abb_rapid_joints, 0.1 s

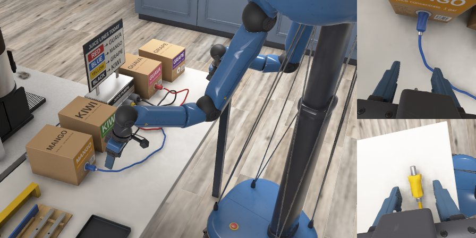R joints -29 0 100 -19 -104 101, 406 -117 26, 7 -32 -95, -97 -23 1, 56. L joints 65 22 86 12 -96 -44, 343 678 115, 28 10 -96, 32 -95 0, 56. Torso joints 780. Base. Camera -500 1380 1133, 49 -62 -61, -78 -63 2
T_ROB_R: MoveAbsJ [-28.8,-0.4,100.0,-18.9,-104.2,101.2], vmax, fine, tool0;
T_ROB_R: g_MoveTo 56.0;
T_ROB_L: MoveAbsJ [65.5,22.2,86.4,12.4,-96.3,-44.0], vmax, fine, tool0;
T_ROB_L: g_MoveTo 56.1;
Set_torso [780.2];
Set_base [0.0,0.0,0.0];

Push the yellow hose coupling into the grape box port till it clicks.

T_ROB_R: MoveAbsJ [-28.2,-0.8,98.5,-18.8,-102.3,101.4], vmax, fine, tool0;
Set_base [0.1,0.0,0.0];
